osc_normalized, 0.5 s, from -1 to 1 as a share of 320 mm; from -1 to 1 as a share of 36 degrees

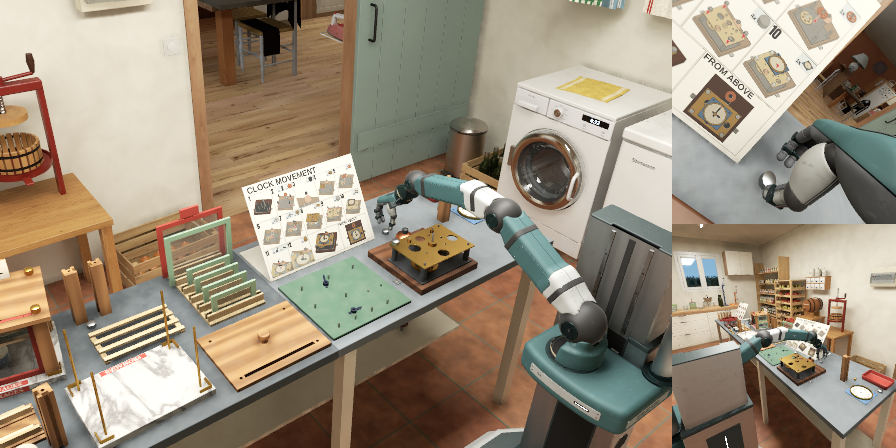R 55 -768 46, 0 0 -100, -2 -100 0, 37, tips 15 21 124, 21 72 125, 4 73 125. Base. Camera 1304 601 1186, -51 -68 -53, -81 59 3

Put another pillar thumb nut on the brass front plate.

[-0.005, 0.000, -0.086, 0.002, -0.005, 0.003, 0.22, 0.000, 0.000, 0.000, 0.000, 0.000, 0.000, 0.000, 0.000, 0.000, 0.000, 0.000, 0.000]
